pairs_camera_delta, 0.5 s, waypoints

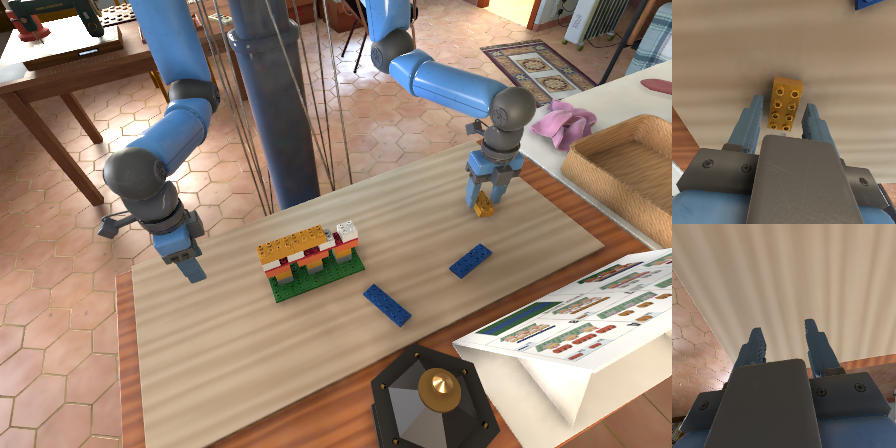R -266 75 672, 7 65 75, 37 68 -63, 48. L 332 -59 806, 8 66 75, -99 16 -4, 48. Base. Camera 1432, -7 -65 -75

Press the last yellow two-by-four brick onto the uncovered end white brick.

R: position x=+0 y=+0 z=+0 | L: position x=+1 y=+9 z=+9 rotation rx=-0.1 ry=+0.0 rz=+0.0 | base forward=+0 left=+0 turn_left=+0.0
